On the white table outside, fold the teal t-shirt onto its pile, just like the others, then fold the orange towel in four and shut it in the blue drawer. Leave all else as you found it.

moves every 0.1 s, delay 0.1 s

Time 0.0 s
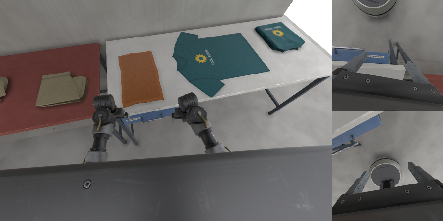C561 R528691336500600500600500508110e559642265 L432691335500600500400500492110e435642258

hold
B500500497
B500500490
B500500481
B500500471
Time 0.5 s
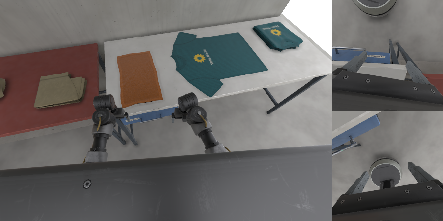C561 R528691336500600500600500508110e559642266 L432691335500600500400500492110e435642257

R502500500 B500500461
L502500501 B500500452
B500500445
B500500438
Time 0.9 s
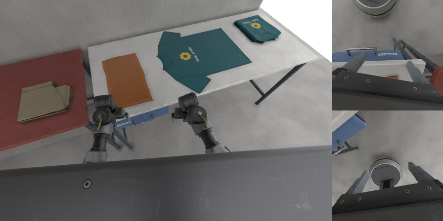C561 R528691336500600500600500508110e558642266 L432691335500600500400500492110e434642256

B500500432
B500500428
B500500424
R501500499 B500500421
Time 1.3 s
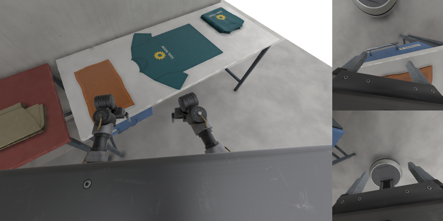C561 R528691336500600500600500508110e558642267 L432691335500600500400500492110e434642256

B500500420
B500500419
B500500419
B500500422
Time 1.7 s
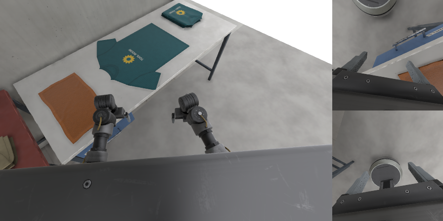C561 R528691336500600500600500508110e558642267 L432691335500600500400500492110e434642256

B500500425
B500500430
B500500436
B500500441
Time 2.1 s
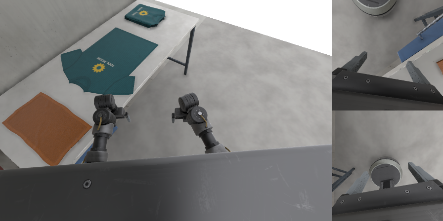C561 R528691336500600500600500508110e559642265 L432691335500600500400500492110e435642258

R499500500 B500500450
B500500457
B500500466
L499500499 B500500475
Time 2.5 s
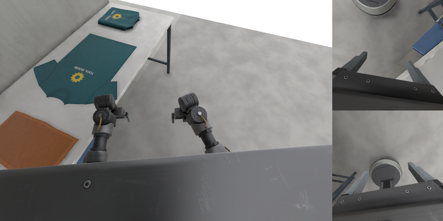C561 R528691336500600500600500508110e558642266 L432691335500600500400500492110e434642257

B500500484
R499499500 L498500499
B503500499
B509500501
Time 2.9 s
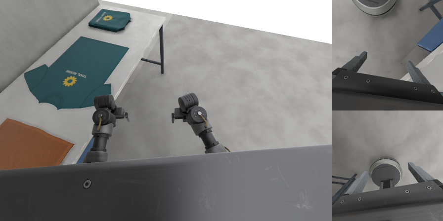C561 R528691336500600500600500508110e558642265 L432691335500600500400500492110e435642258

R499501501 B516500501
B522500501
B529500500
B535500500
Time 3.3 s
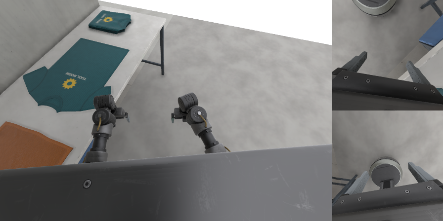C561 R527691337500600500600500508110e559642264 L432691335500600500400500492110e435642257

B539500500
B545500500
B550500500
B556500500
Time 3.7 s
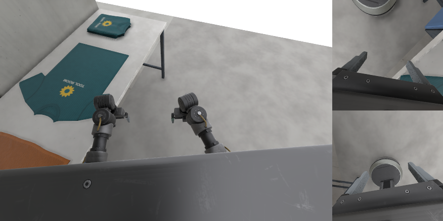C561 R527691337500600500600500508110e559642263 L432691336500600500400500492110e435642256

B559500500
B562500500
B566500500
B568500501
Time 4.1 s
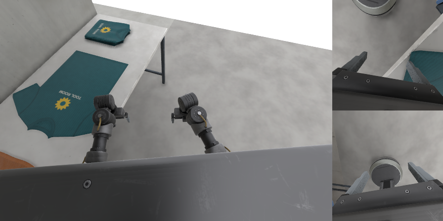C561 R527691337500600500600500508110e559642266 L432691335500600500400500492110e435642258

B571500501
B571500500
B573500500
B574500500
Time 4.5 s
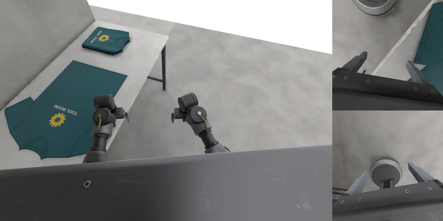C561 R527691336500600500600500508110e559642261 L432691335500600500400500492110e435642254

B573500500
B573500500
B570500500
B569500500
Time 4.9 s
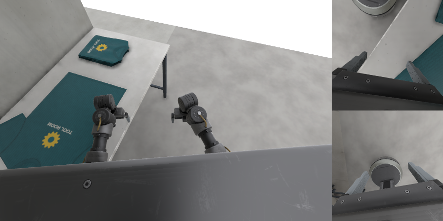C561 R527691336500600500600500508110e559642265 L432691335500600500400500492110e435642257

B565500500
B563500500
B558500500
B554500501
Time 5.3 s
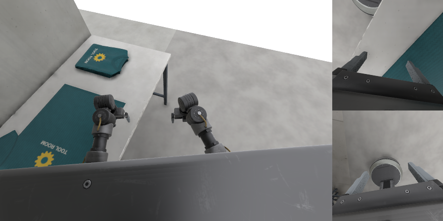C561 R527691336500600500600500508110e559642262 L432691335500600500400500492110e435642254

B550500501
B544500500
B539500500
B533500500
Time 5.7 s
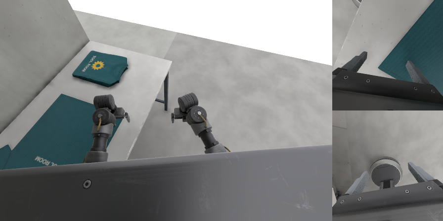C561 R527691336500600500600500508110e559642265 L432691335500600500400500492110e435642257

B527500500
B522500500
B516500500
B508500500
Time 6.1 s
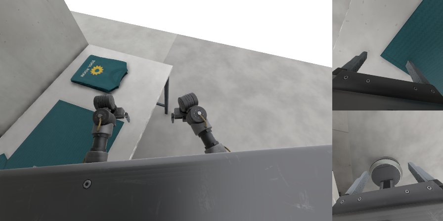C561 R527691336500600500600500508110e559642264 L432691335500600500400500492110e435642256

B502500501
B500500506
B500500515
L500500500 B500500524
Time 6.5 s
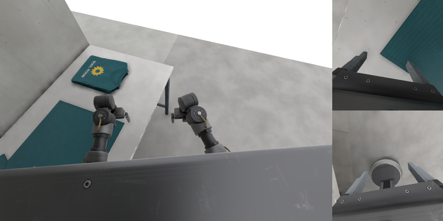C561 R527691336500600500600500508110e558642265 L432691335500600500400500492110e435642258

B500500533
R499500501 L499500500 B500500540
B500500548
B500500555
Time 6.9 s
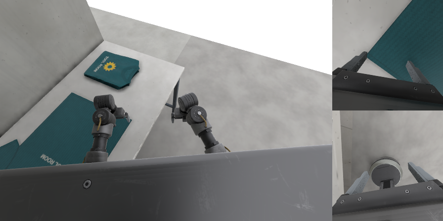C561 R527691336500600500600500508110e559642264 L432691335500600500400500492110e435642259

L499500499 B500500561
R499500500 B500500567
B500500571
B500500575
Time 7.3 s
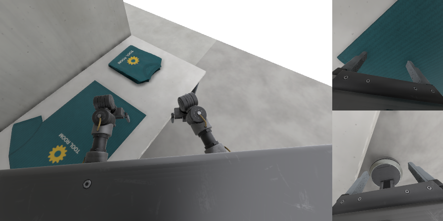C561 R527691336500600500600500508110e559642264 L431691335500600500400500492110e436642259

B500500578
B500500580
B500500582
B500500581
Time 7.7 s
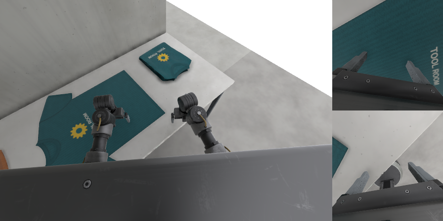C561 R527691336500600500600500508110e560642264 L431691335500600500400500492110e436642260

B500500581
B500500579
B500500578
B500500574
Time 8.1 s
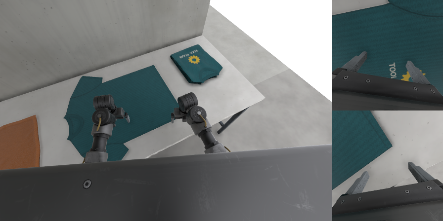C561 R527691336500600500600500508110e560642264 L431691335500600500400500492110e436642259

B500500570
B500500564
B500500559
B500500552
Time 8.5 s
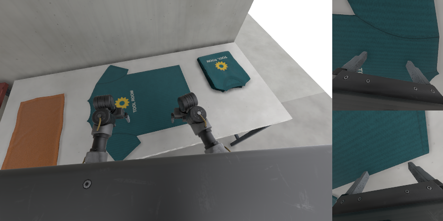C561 R527691336500600500600500508110e559642265 L431691335500600500400500492110e435642257

B500500545
R501500500 B500500537
L501500500 B500500528
B500500520
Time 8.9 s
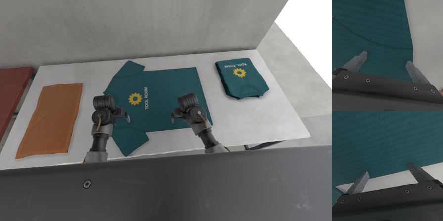C561 R527691337500600500600500508110e559642266 L432691335500600500400500492110e435642258

R501500500 B500500512
L501499501
hold
hold
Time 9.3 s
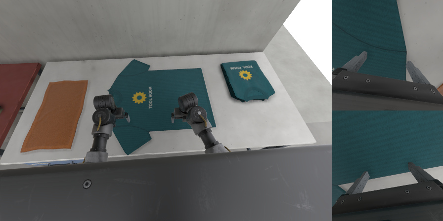C561 R527691337500600500600500508110e559642266 L432691335500600500400500492110e435642258

hold
hold
R502500501500498500500 L499500500500502500500
R504500502500496500496 L499500501500504500496
R507501503500494500500 L498501502500507500500
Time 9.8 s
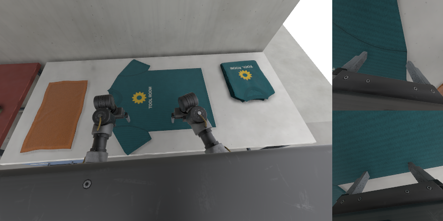C561 R528691337500600500600500509110e559642265 L432691335500600500400500493110e435642258

R508501504500492500492 L497501502500508500492
R510501505500489500500 L496501503500510500500
R512501506500487500495 L496501503500513500495
R515502506500486500500 L495502504500515500500
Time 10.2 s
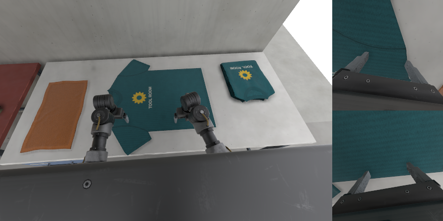C561 R531691338500600500598500520102e559642266 L430691336500600500400500505102e435642259

R516502507500484500495 L495502504500516500495
R518502508500482500500 L494502505500518500500
R518502508500482500495 L494502505500518500495
R518502508500482500500 L493502505500518500500
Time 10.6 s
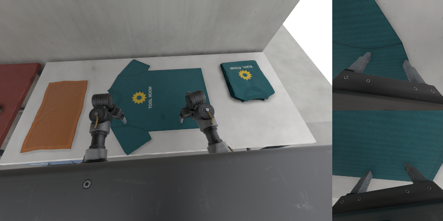C561 R537692341500600500592500539092e559642267 L429692338500600500403500525092e435641261

R518502509500482500495 L494502504500518500495
R518502509500483500500 L494502504500518500500
R518502508500482500494 L494502505500518500494
R518502508501482500500 L493502505500518500500
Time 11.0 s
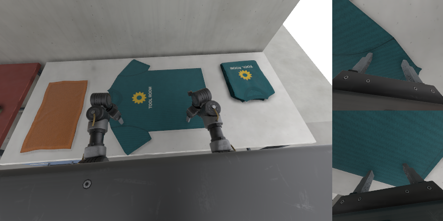C561 R544693344500600500579501562082e560641270 L426693340500600500413500549082e435640263

R518502508501482500495 L493502504500518500495
R518502508500482499500 L493501504501518500500
R518501509500482499495 L494502505500518500495
R519502509500482500500 L494502505500519500500
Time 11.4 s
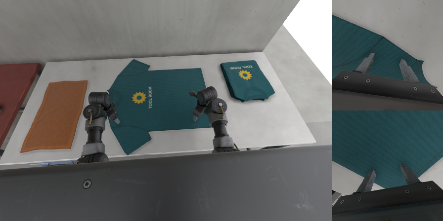C561 R552694348500600500560500580071e562640272 L423694342500600500429500570071e434640265

R518502508500482500495 L494502505500519500495
R517502508500483500500 L494502504500518500500
R518502508500482500495 L493501505500518500495
R518502508500482500500 L493502504500518500500
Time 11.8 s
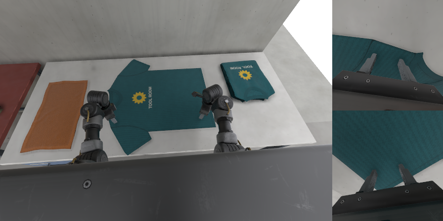C561 R560695352500600500534500594061e564639276 L420695344500600500454500589061e432639268

R517501508500483500496 L494502504500517500496
R515501507500485500500 L494502504500515500500
R514501506500487500497 L495501504500513500497
R512501505500489500500 L496501503500512500500
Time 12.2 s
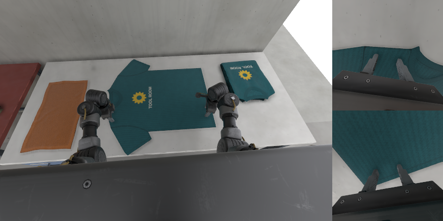C561 R567696355500600500510500599052e568638281 L418696346500600500477500597052e430638271

R510501504500491500500 L497501502500510500500
R507501504501493500500 L498501502500507500500
R505501502500495500500 L498500501500505500500
R503500501500497500500
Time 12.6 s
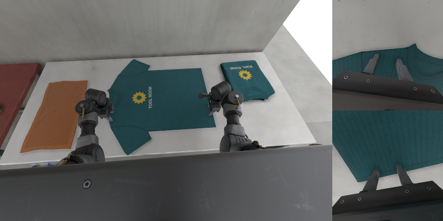C561 R571696357500600500497500600049e571637283 L416696347500600500490500599049e429637272

hold
L500500500
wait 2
R500501500 L500501500
R500502500 L500502500
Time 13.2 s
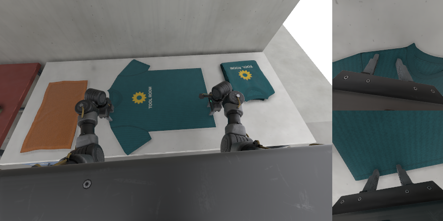C561 R572696357500600500494500600049e571636284 L416696347500600500493500600049e428637273

R500503500 L500503500
R500503500 L500503500
R500503500 L500503500
R500503499 L500503500
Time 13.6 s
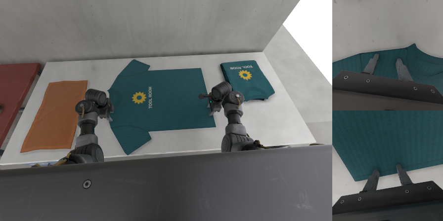C561 R572697357500600500494500600049e572636284 L416697347500600500493500600049e428637273

R500503499 L500503500
R500502500500500500497 L500502500
R500502500500500500496 L500502499500500500497
R500503500500499500508 L500503499
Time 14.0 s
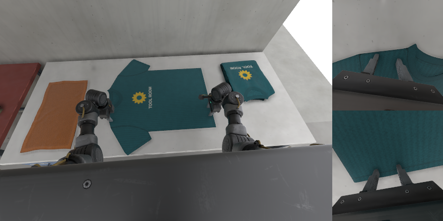C561 R572698357500600500494500600049e573636284 L416698347500600500493500600049e427636273

R500504500 L500504500
R500503500500500500503 L500504500500500500508
R500503500500500500496 L500504500500500500492
L500503500
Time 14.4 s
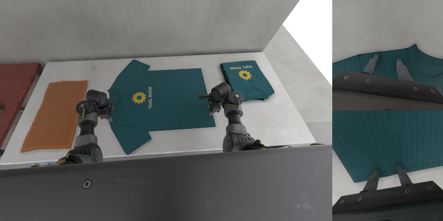C561 R572699358500600500493500600048e573636285 L416699348500600500493500600049e427636273

hold
hold
hold
hold
R500503500500500500495 L500503499499500500496
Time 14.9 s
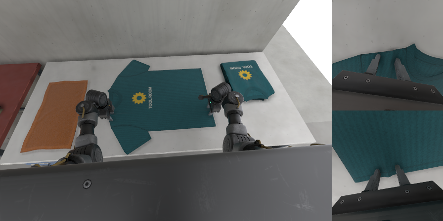C561 R572699358500600500493500600042e573636285 L416699347500600500493500600041e427637273

hold
hold
hold
R500503499499500500495 L500504500500500500495
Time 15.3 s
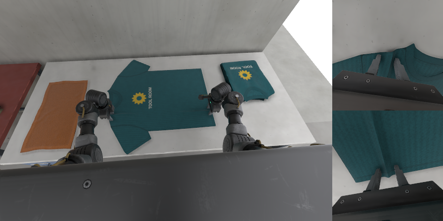C561 R572699358500600501493499600037e573636285 L416699347500600500493500600037e427637273

hold
L500503499
hold
R500503500500500500495 L500503499499500500495
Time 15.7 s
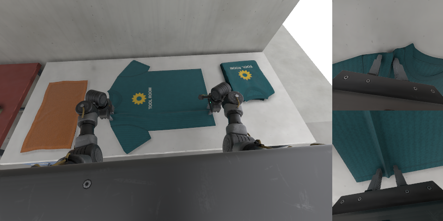C561 R572699358500600500493500600032e573636285 L416699347500600501493499600032e427637273

hold
hold
hold
R500503500500500500495 L501504500500500500495
hold
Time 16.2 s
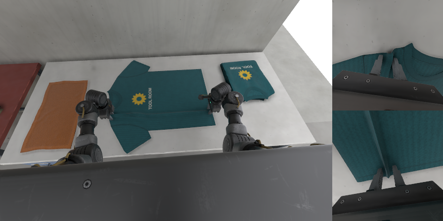C561 R572699358500600500493500600028e573636285 L416699347500600500493500600028e427637273

hold
L500503499
R500504499499500500495 L500503499499501500495
hold
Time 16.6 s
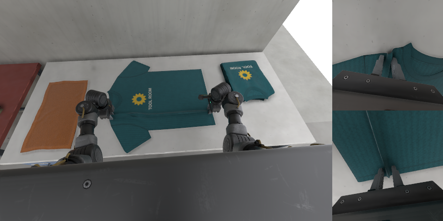C561 R572699358500600500493500600018e573636285 L416699347500600501493499600018e427637273

R500503499
hold
R500503500500500500495 L501503500500500500495
hold
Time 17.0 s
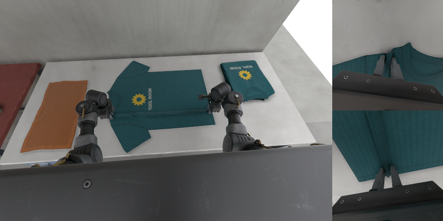C561 R572699358500600500493500600014e573636285 L416699347500600500494500600013e427637273

hold
hold
R500504499500500500496 L500504500499500499496
hold
R500503499
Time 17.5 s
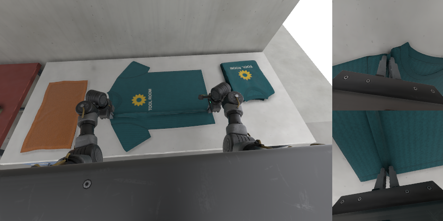C561 R572699358500600501493499600010e573636285 L416699347500600500494500600009e427637273

L500503500
R500503500499500500497 L500503499500500500497
R500503500499500500497
L501503499499500500503
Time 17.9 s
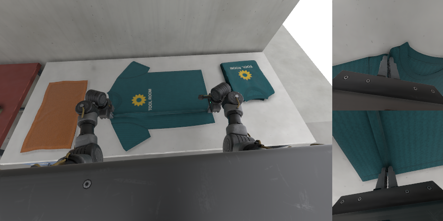C561 R572699358500600500493500600005e573636284 L416699347501600500494500600005e427637273

hold
L500504500500500500495
hold
hold
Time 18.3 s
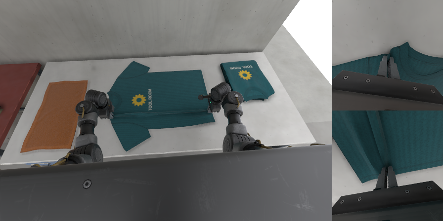C561 R572699358500600500493500600005e573636285 L416699347500600500494500600005e427637273

hold
hold
L500503499
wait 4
L500504500
hold
hold
L500503500
hold
hold
hold
